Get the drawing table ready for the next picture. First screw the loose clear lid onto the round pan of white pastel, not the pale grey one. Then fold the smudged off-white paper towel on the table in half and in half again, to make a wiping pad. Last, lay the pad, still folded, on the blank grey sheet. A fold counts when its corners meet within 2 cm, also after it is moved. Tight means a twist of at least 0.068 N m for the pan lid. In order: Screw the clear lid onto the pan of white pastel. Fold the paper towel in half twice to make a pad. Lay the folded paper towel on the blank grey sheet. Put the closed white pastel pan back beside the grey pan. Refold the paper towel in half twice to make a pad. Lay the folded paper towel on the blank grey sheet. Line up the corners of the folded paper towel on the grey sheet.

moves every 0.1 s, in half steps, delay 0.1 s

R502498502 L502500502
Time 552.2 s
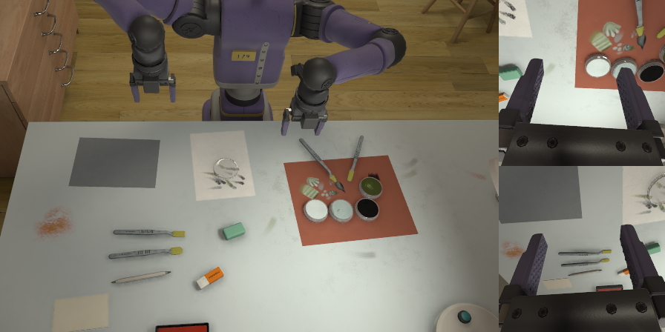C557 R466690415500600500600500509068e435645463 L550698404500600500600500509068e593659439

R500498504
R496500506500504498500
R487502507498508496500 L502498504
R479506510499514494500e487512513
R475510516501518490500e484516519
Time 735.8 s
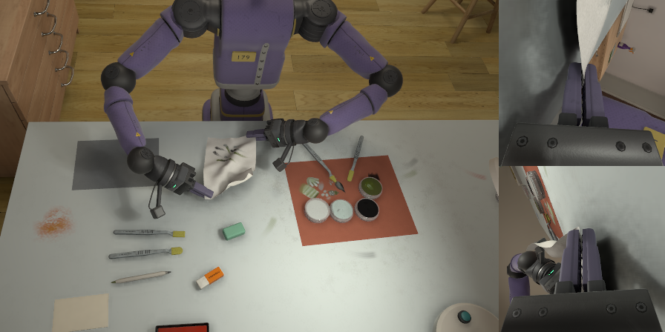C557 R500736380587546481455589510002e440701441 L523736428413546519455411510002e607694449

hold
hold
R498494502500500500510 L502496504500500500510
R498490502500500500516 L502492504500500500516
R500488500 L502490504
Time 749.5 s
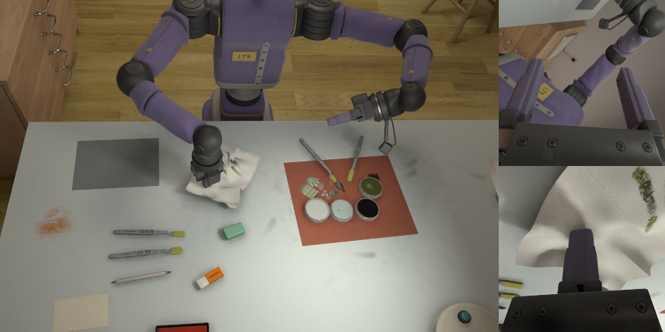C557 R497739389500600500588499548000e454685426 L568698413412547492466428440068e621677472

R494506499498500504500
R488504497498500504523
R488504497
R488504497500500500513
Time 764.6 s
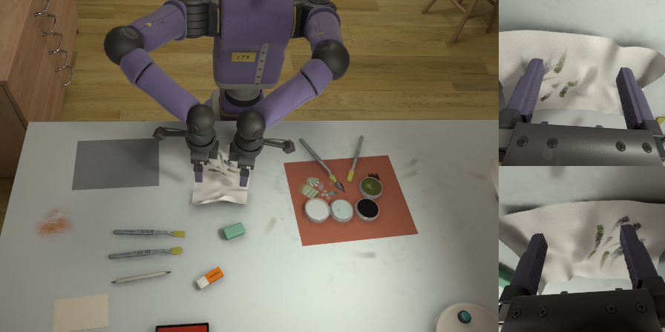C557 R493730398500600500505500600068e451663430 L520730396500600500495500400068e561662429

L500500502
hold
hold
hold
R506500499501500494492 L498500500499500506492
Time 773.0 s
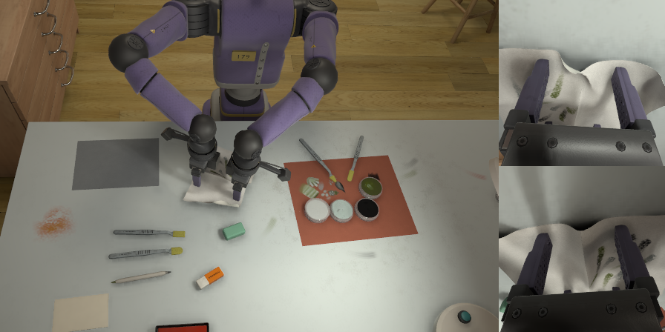C557 R494740399501600500534500594052e453667428 L519740390500600500466500406058e557673426

R498504504
R498504504500500500503
R498504504500500500493 L504502502498500498490
L504502502498500498490
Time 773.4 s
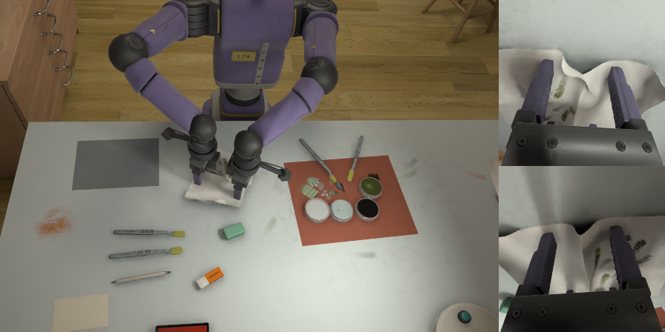C557 R494740399501600500534500594049e452667428 L519740390500600500467500406043e557673426

R498502504500500502490 L504502502500500500503
R498502504500500502496
R500502502502500502503
hold
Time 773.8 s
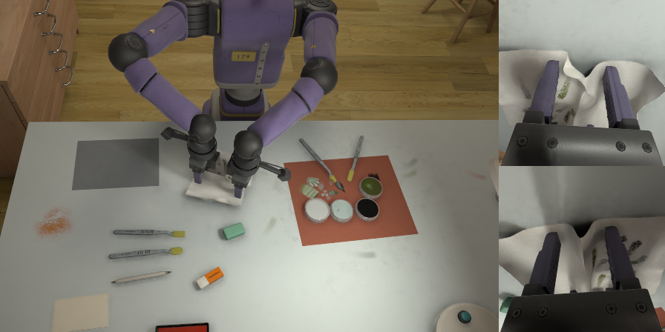C557 R493740399500600500534500594044e453667428 L519740390500600500466500406044e557673426

hold
hold
R500502504500500500500
hold
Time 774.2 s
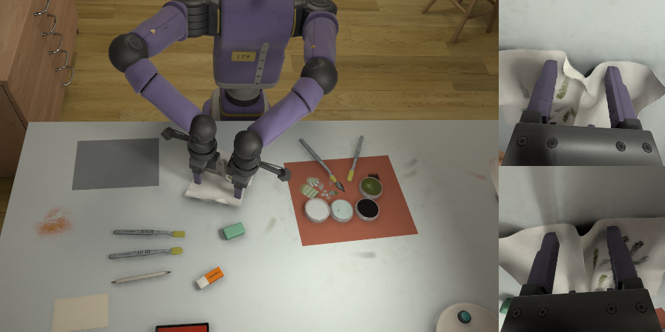C557 R493740399500600500534500594044e453667428 L519740390500600500466500406044e557673426

hold
R500498504500500500490 L500498504
R500494502500500500490 L494494505
R500492502500500502490 L487490509503500508500
R500490504500500502490 L485488511506500519495
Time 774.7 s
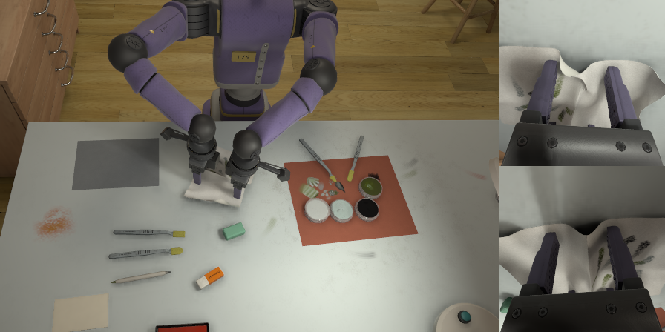C557 R493740398500600500534500594035e452666428 L518740390499600500466500406044e557673426

R502488504500500500490 L487488511506500523500
R502486504500500500490 L487486511506500523490
R502484504500500500490 L487482509508500521493
R502482502500500500490 L489480507508500521490
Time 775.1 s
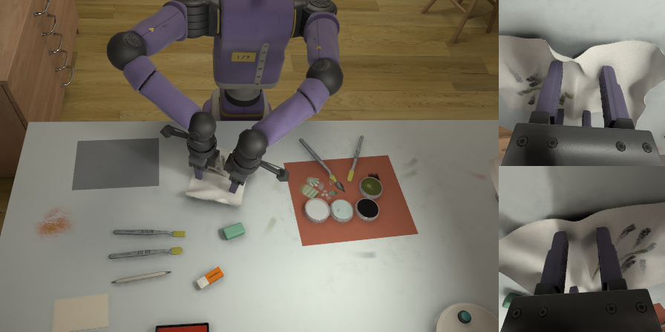C557 R493737399500600500534500594025e452665429 L514737391483598506466500406032e562673426

R502480502500500500476 L491480507506500521500
R502480502 L493480507506500521494
R502482502 L495482508507500517500
R500486502 L497486506503500510500
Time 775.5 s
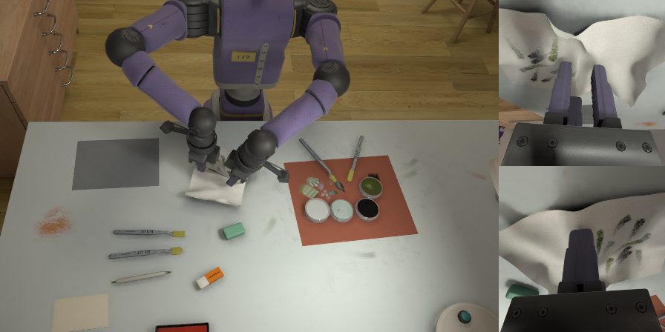C557 R493733399500600500534500594000e451663430 L512733392468594511466500406018e566674426

L500492504501500506500
R502498504
hold
hold
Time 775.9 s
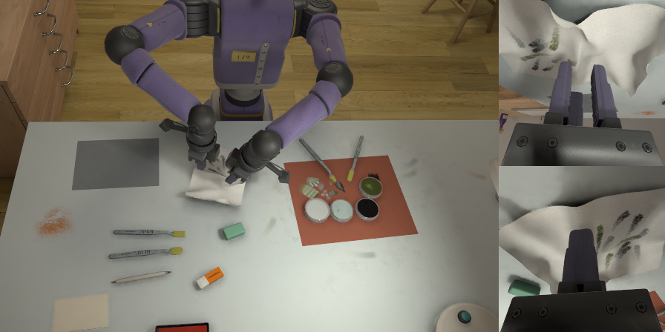C557 R493732399500600500534500594000e451663430 L511731392464593513466500406018e567674426

R506498501500498500510 L514494501500498500508
R512498499500498500525 L528490498500496502525
R522496498500496500500 L545486496500494502500
R529494494500494500540 L557482495502494504533
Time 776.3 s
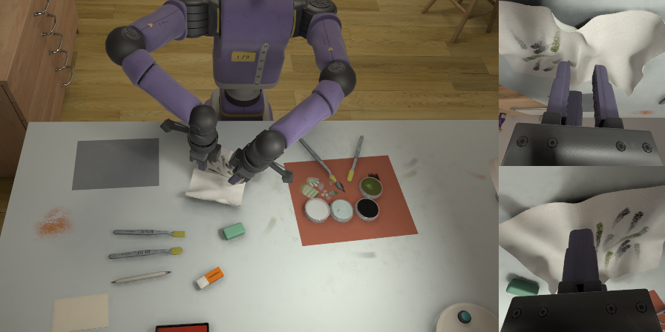C557 R495732398500600500533500595011e453663429 L515730391463592512468500405035e572673427

R529494492500494500500 L561478493502494504500
R529496494500494500528 L557478491502492504512
R529496494498494500500 L545484496
R529496494498494500511 L532490499500496502500
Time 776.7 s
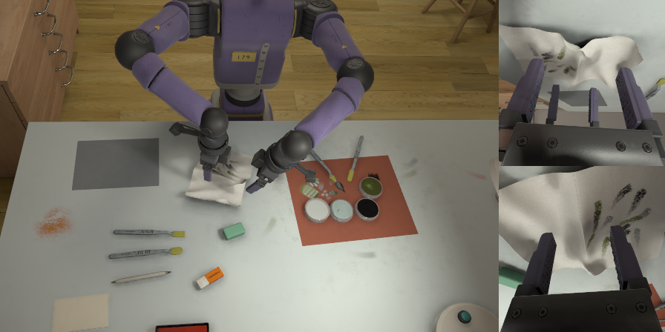C557 R501731396500600500528500596060e459663426 L528726389460591511474500404068e580672429

R520496496 L516494501
R514496499500498500500
R508498501
hold
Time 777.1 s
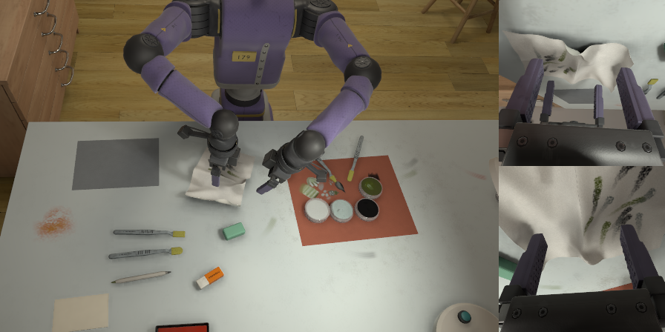C557 R506730395500600500525500597068e462663425 L531725388459591510475500403068e582672430

hold
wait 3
R498498502
R496498502
hold
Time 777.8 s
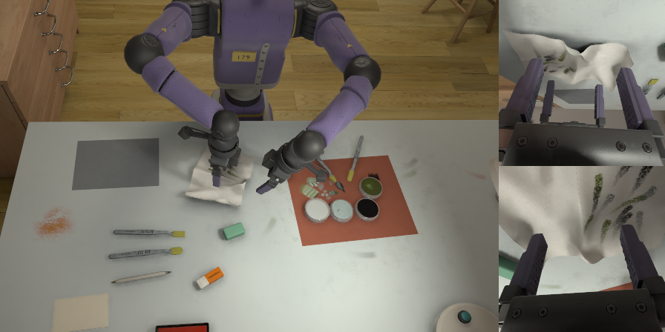C557 R505730395500600500525500597068e461663425 L531725388459591510475500403068e582672430

hold
hold
R502506504
R502516502
R502528502
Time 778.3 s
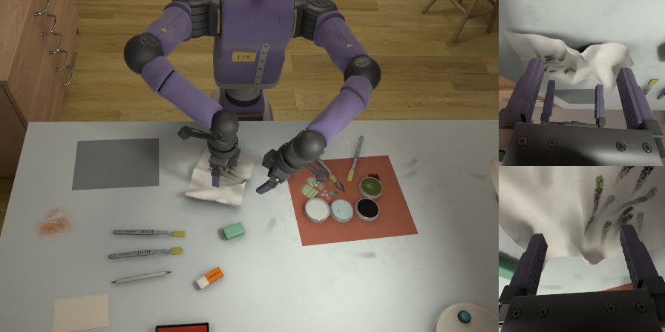C557 R505732395500600500525500597068e462664424 L531725388459591510475500403068e582672430

R502534502
R502532502
R502526502
R500516502
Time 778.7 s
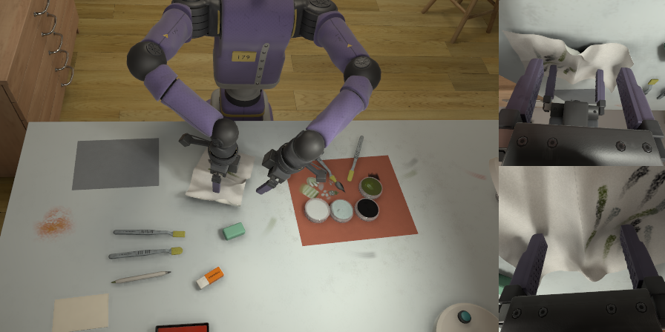C557 R506739394500600500525500597068e463668423 L531725388459591510475500403068e582672430

R500508502
hold
hold
R500504504500500500490
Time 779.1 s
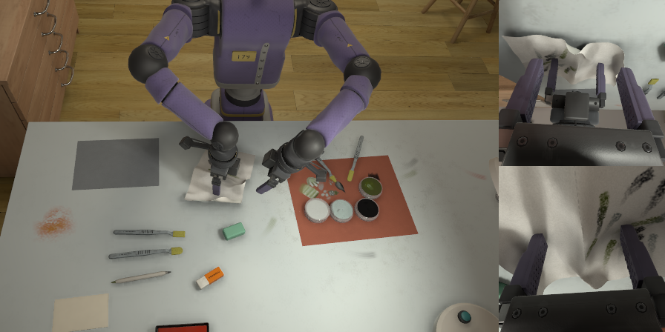C557 R506740394500600500525500597068e463669423 L531725388459591510475500403068e582672430

R500504504500500500490
R500504504500500500490
hold
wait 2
R500504502500500500491
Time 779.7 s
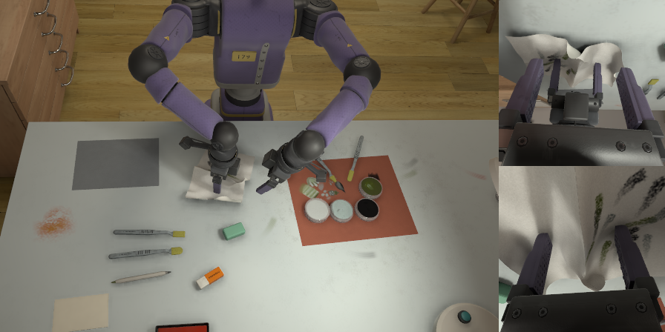C557 R506740394500600500525500597058e463668423 L531725388459591510475500403068e582672430

hold
R500504504500500500503
hold
R500504504500500500493
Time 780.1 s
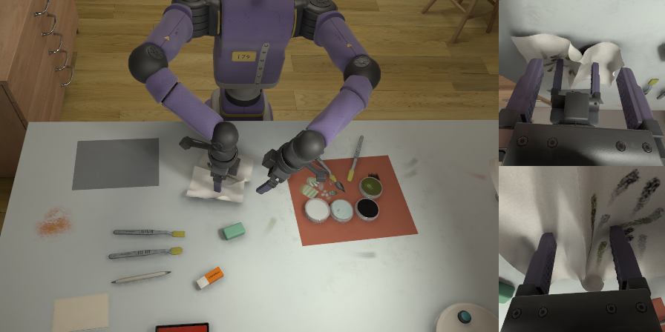C557 R506740394500600500525500597052e463669423 L531725388459591510475500403068e582672430

R500502504500500500490
R500502504500500500490
hold
R500502504500500500490
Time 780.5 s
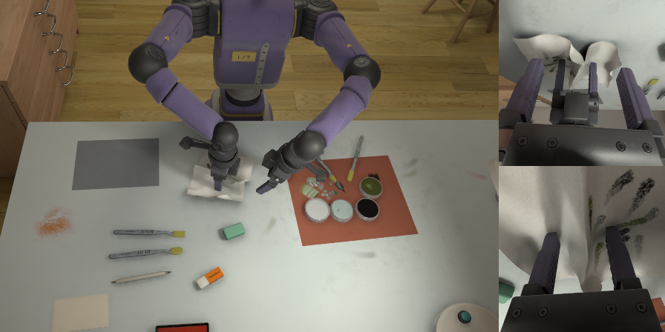C557 R506740394500600500525500597042e463668423 L531725388459591510475500403068e582672430

R500502504500500500490
R500502504500500500490
hold
R500502502500500500503
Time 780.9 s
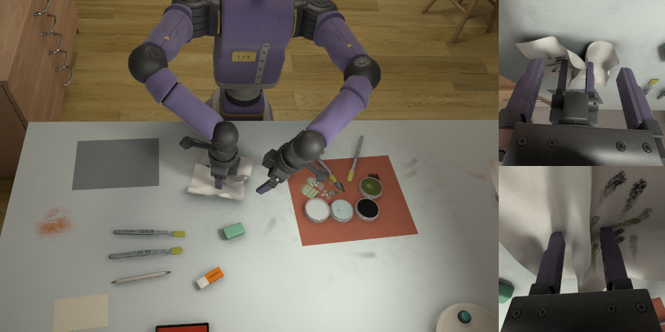C557 R506740395500600500525500597033e463668423 L531725388459591510475500403068e582672430

hold
R500502502500500500494
R500502504500500500490
R500502504500500500490
hold
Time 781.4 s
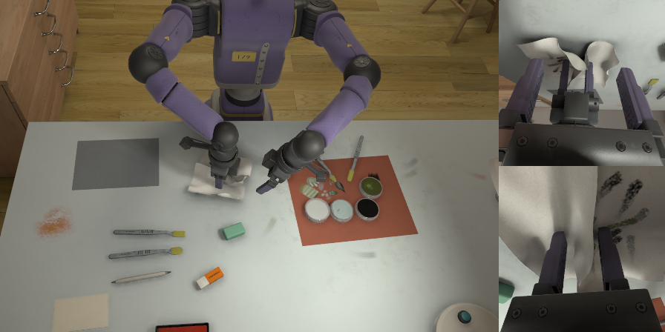C557 R506740394500600500525500597026e463668423 L531725388459591510475500403068e582672430

hold
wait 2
R498502502500500500503
hold
R500502504500500500497
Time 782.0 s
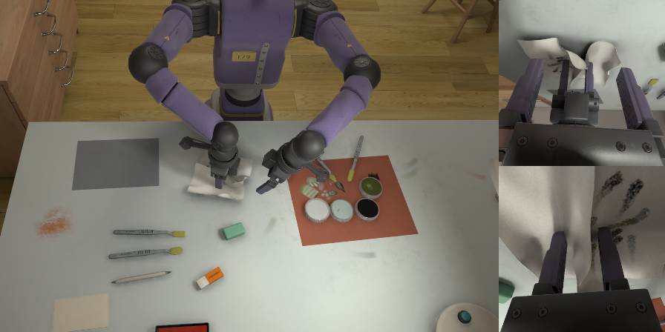C557 R506740394500600500525500597029e463669423 L531725388459591510475500403068e582672430

Re510500497
hold
hold
hold
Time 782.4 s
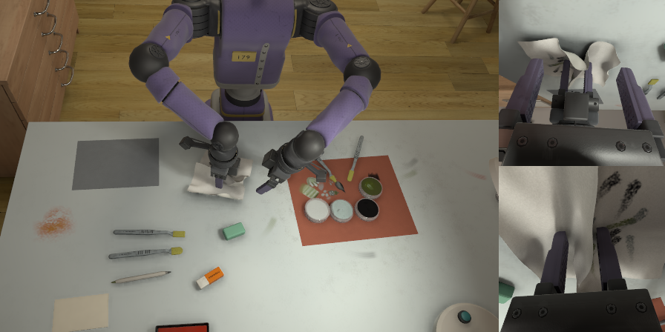C557 R506740394500600500525500597026e464668423 L531725388459591510475500403068e582672430

R500502504500500500490
hold
hold
hold
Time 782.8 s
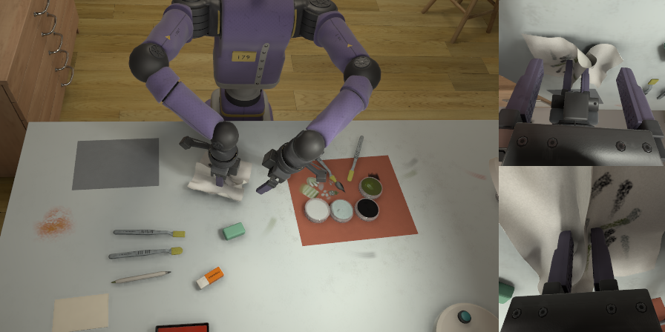C557 R506740395500600500526500597016e464668423 L531725388459591510475500403068e582672430

R500500502500500500492
R500500502500500500492
R500500504500500500495
R500498504
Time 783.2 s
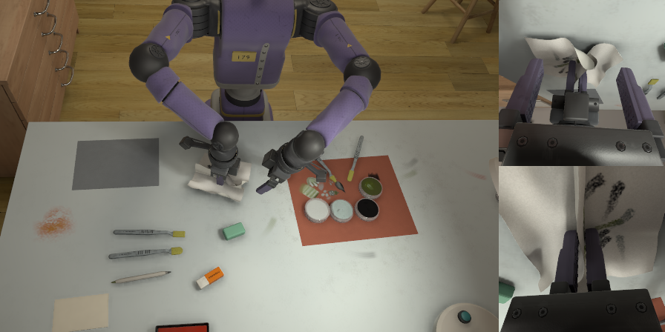C557 R506740395500600500526500597003e464667423 L531725388459591510475500403068e582672430

R500496502 L502498502
R500490502 L504494502
R500482504 L506488503500500498500
R500474504 L510484503498500496500
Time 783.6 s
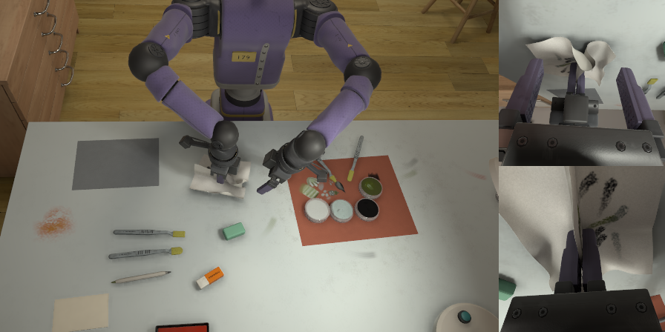C557 R506738394500600500526500597002e463666423 L532724388460591511475500403068e582671430

R500466504 L510482501498500496500
R500458504 L512484499
R500452502 L512484499498500496500
R500450502 L512482501
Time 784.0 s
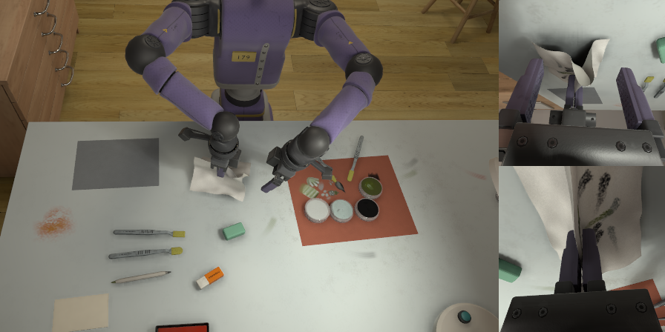C557 R506729394500600500526500597002e462662425 L534720387463592510475500403068e582669430

R500448502 L512482501498500496500
R500448502 L512484501
R502456504 L512484501500500496500
R502466504 L512482501498500496500
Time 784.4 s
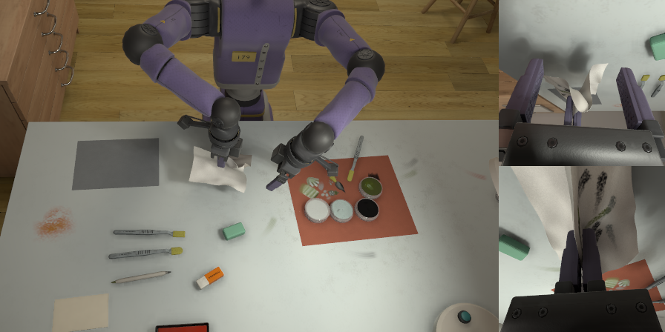C557 R506718395500600500526500597002e461657427 L537717387465593509475500403068e583667431

R500478502 L510484501498500496500
R500490502 L508488501
hold
hold
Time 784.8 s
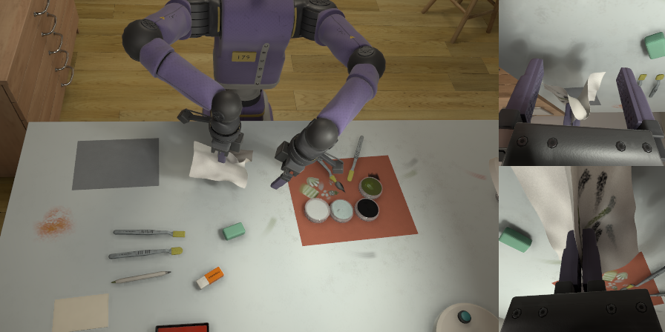C557 R506715394500600500526500597002e461656427 L538714386467594509475500403068e582666431

L502498504
hold
R500498504
R502494504498498498500 L499494506500500504500
R505490506499496494500 L499486510501498510500
R509480513499494486500 L498472518502494520500
R514468519498492478500 L498458524503492530500
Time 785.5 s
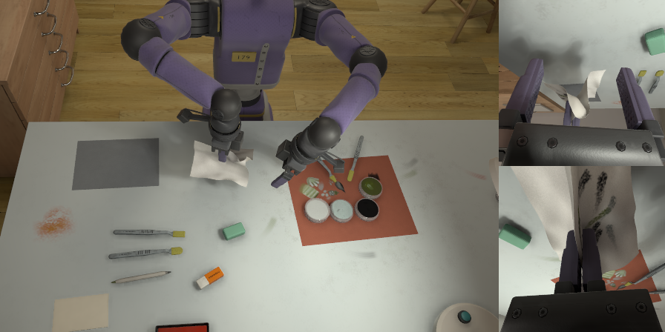C557 R507714395504600500523500597002e459656429 L538712387461592509476499403068e586665433

R520460524496490472500 L500448528505492539500
R522456524495488469500 L499442530506492543500
R522456524495488469500 L499440530506492545500
R522458524495488469500 L499440530508492545500
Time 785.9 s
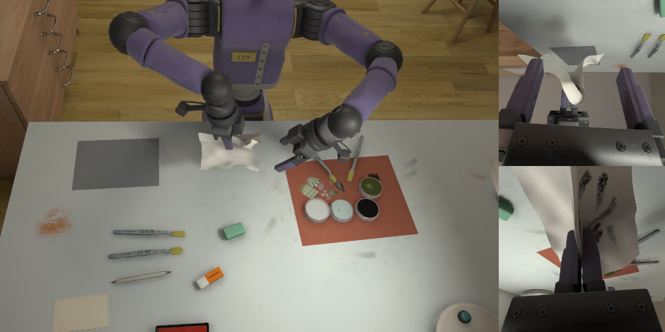C557 R511705400525597497515499599002e451656433 L538700393436576509483497401068e598667439

R516464519496492474500 L500440528508492543500
R511474513498494482500 L500442528508494543500
R507486509499496490500 L500452524509496537500
L501466516506496525500
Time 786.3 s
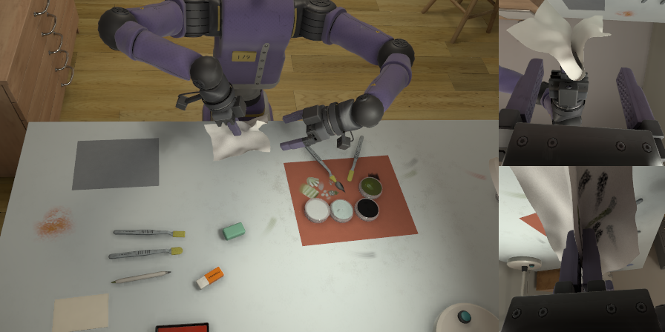C557 R514698403542591496509500600002e447657435 L538687398414550508490498401068e605671445

L499480510503498512500
L497492506501500506500
L498498504
hold
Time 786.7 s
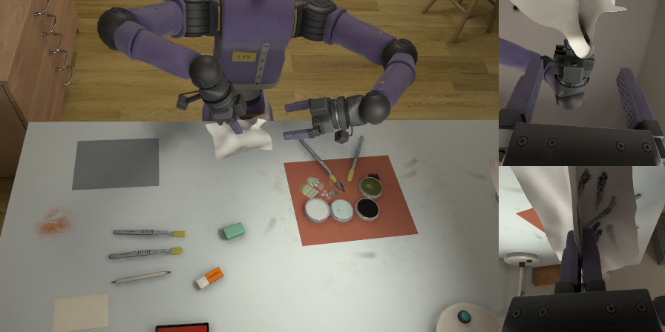C557 R515698403542591497509499600002e447657435 L538684400410542508491500400068e606672446

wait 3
L498500502
hold
hold
L498498504
hold
R500498504498500500500 L498498504500500498500
L494500503499500492500
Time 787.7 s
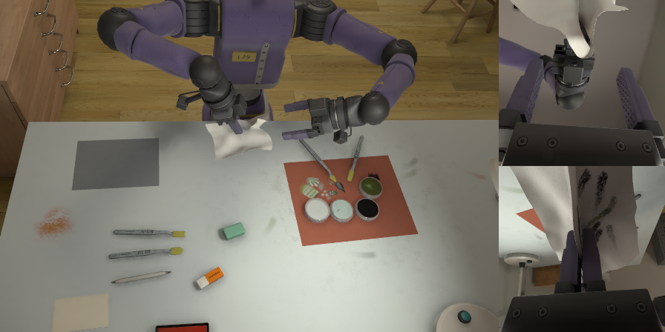C557 R515698403542591496509500600002e447657435 L538684400410543508491500400068e606671446

L488502503497500486494e487476493
L480504504498500478500e479470486
L473504506497500470490
L471504506497500466500
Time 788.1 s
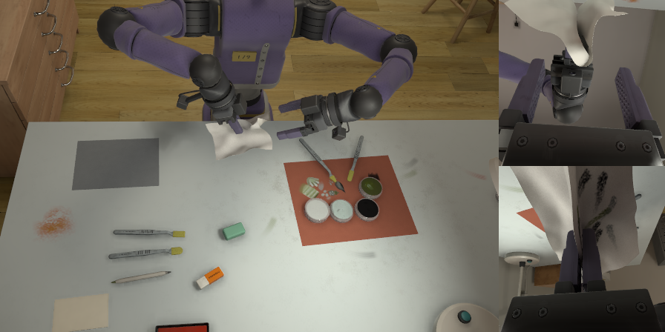C557 R515698403542591496509500600002e447657435 L533685400418557507491500400058e603665444

L472504504497500466496
L472504504497500466500
L471504506497500466496
L471504506497498470500
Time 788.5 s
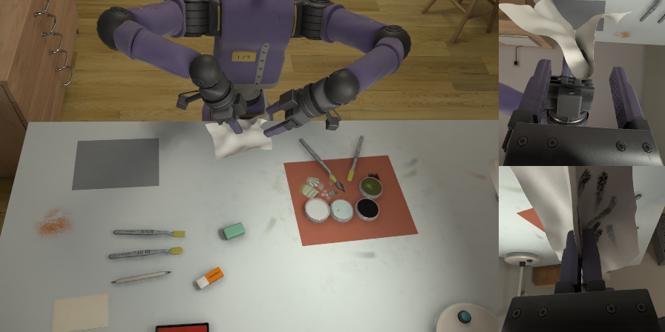C557 R515698403542591496509500600002e447657435 L527686400436577506491500400050e594657440

L471508506496500474494
L471514508498500480500
L471518508499500488500
L477516506
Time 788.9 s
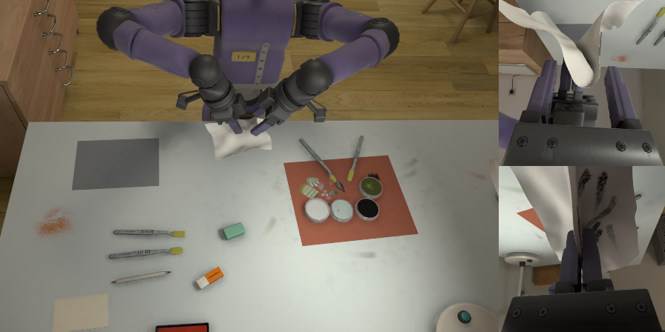C557 R514698403542591496509500600002e447657435 L520689401450586505491500400044e585652438

L485512507500500498476
L493508507
L499502508498500500479
L503498508
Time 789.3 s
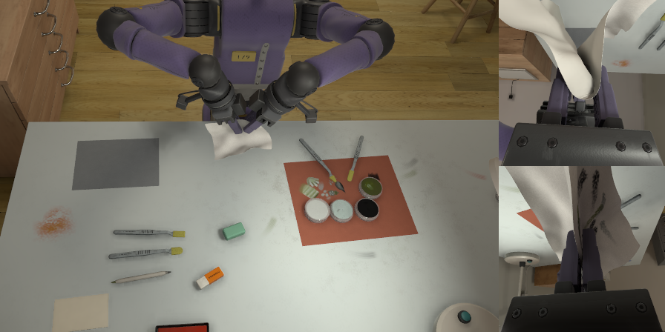C557 R514698403542591496509500600002e447657435 L518691402451587504491500400012e584652437

L505496508500500500496
L507494509
L509494507500500500497
L514492503
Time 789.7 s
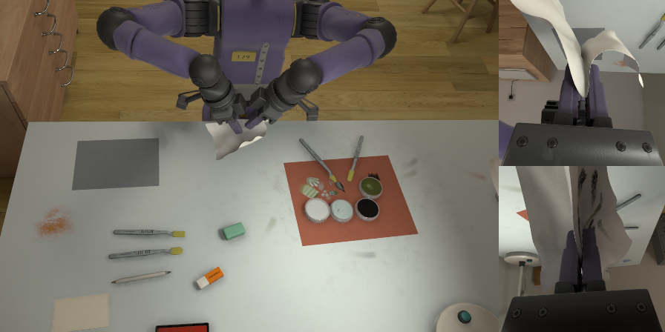C557 R515698403543590496509500600002e447657435 L519690403450587504491500400002e585652438

L522488502500500500505
L524486500
L516490501
hold
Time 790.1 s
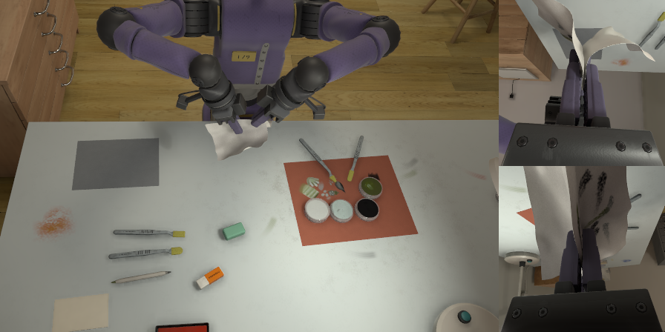C557 R514698403542590496509500600002e447657435 L522689403450587504491500400004e587652439

L502500502
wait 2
L500500504500500502506
L496502504501500516500
L494504503503500530500
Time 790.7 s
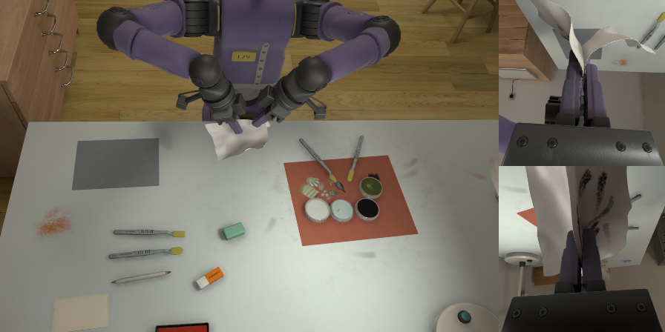C557 R514698403542591496509500600002e447657435 L522689402448586504491499400004e589653439

L492504503505500535500
L488506503503500536497
L486508505503500536500
L486508505503500536500
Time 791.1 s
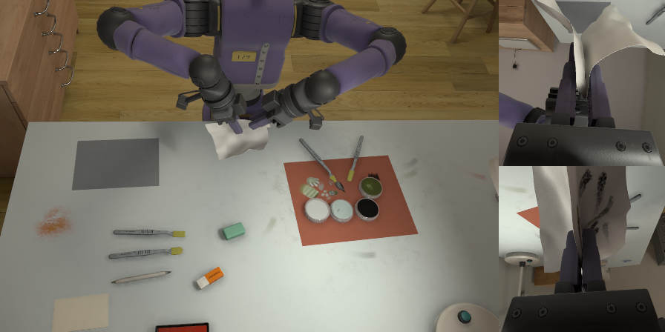C557 R514698403542591496509500600002e447657435 L520690403428569506491500400004e595662439

L488510505503500534506
L492512503501500530500
L496514504502500526500
L500516502502500520500
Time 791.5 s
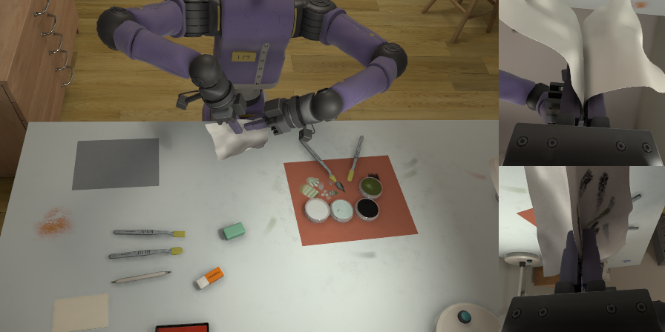C557 R514698403542591496509500600002e447657435 L517693403413548508491500400010e599673439

L506520503501500510497
L508522503
L510526503
L512528503
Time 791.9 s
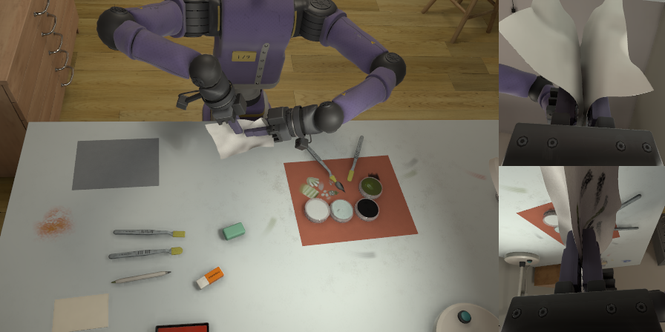C557 R515698403542591496509500600002e447657435 L518698403410542508491500400004e601677440

L512528501500500500504
L512528501
L514528501
L514524503
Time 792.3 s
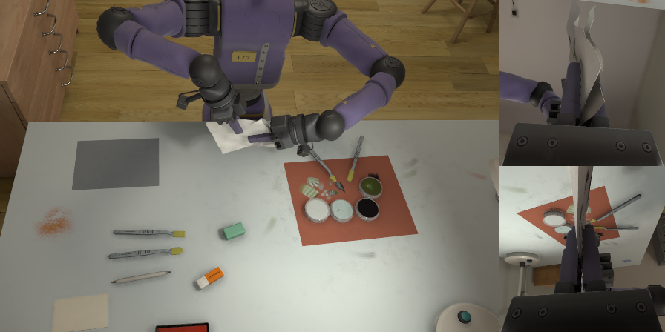C557 R515698403542591496509500600002e447657435 L521704402410542508491500400005e602681441

L508514503
hold
hold
hold
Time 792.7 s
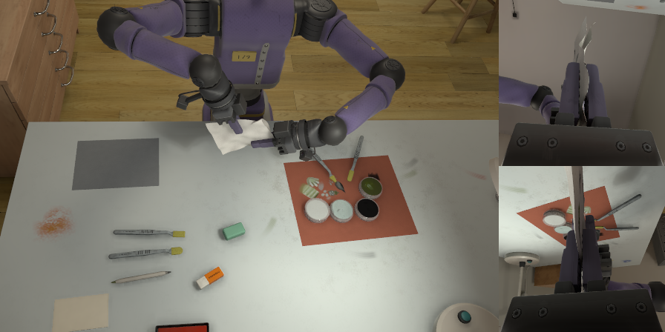C557 R515698403542591496509500600002e447657435 L523707402410542508491500400005e602682441

hold
hold
L504508502
L508518503500500500525
L508512503
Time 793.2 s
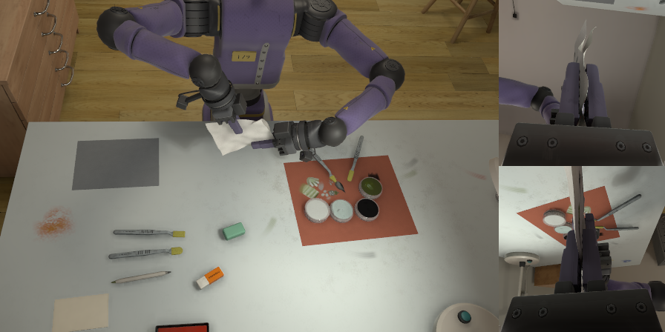C557 R515698403542591496509500600002e447657435 L523709402410542508491500400005e602683441

L504500502500500500540
L502486502500500500540
L502474502498500500540
L506468503498500500530
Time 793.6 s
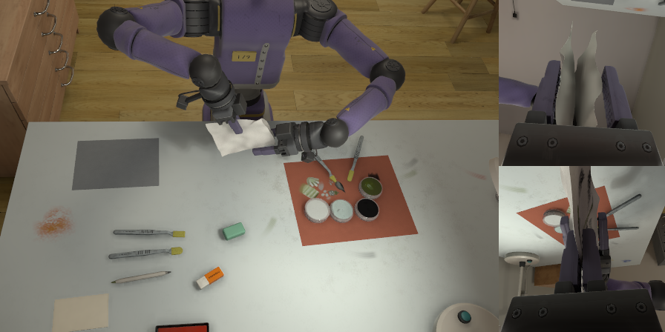C557 R515698403542591496509500600002e447657435 L524707402410542508491500400052e603682442

L508470503
L506482503
hold
hold
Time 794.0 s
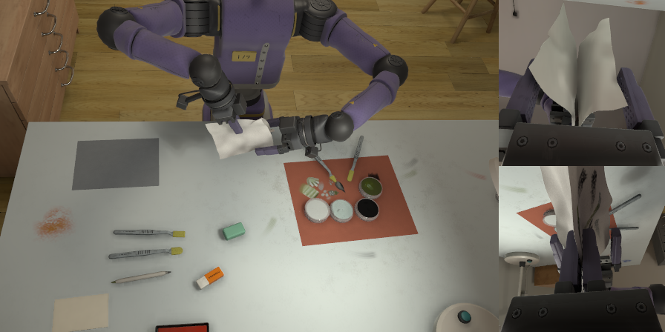C557 R515698403542591496509500600002e447657435 L525703402410542508491500400068e604680442

L490498503500500500472
L482498504500500500460
L484504505500500500460
L488508505500500500460
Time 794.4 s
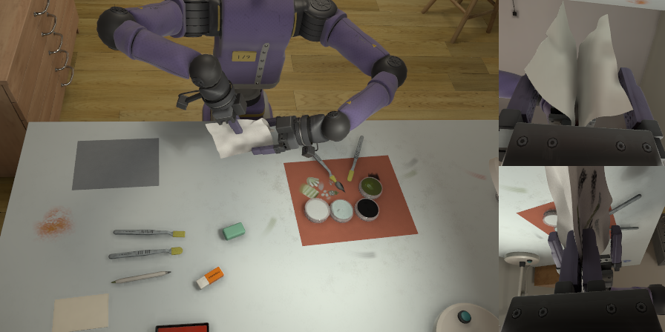C557 R514698403542591496509500600002e447657435 L523703402410542508491500400052e602680441

L496514504500500500460
L502518502500500500490
L506520503500500500490
L508518503504498498494
